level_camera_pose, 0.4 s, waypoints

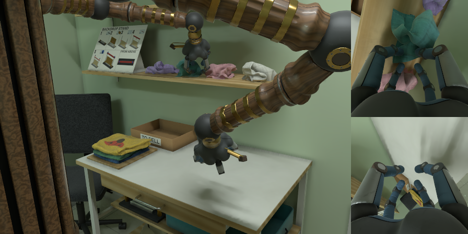R 134 458 1032, 18 65 74, -96 27 -1, 46, tips 0 -33 179, 33 0 179, 0 33 179, -33 0 179. L 104 179 1513, 9 74 66, -63 -47 61, 49, tips 0 34 179, 35 0 179, 0 -34 179, -34 0 179. Base. Camera 617, -1 28 96, 100 4 0
R534615508518565574404527499046t500500500i500500500m500500500r500500500 L526545628509574566437453561049t500500500i500500500m500500500r500500500 B500500500

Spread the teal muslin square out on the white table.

L526547630509574566437453562048t500499500i499500500m500501500
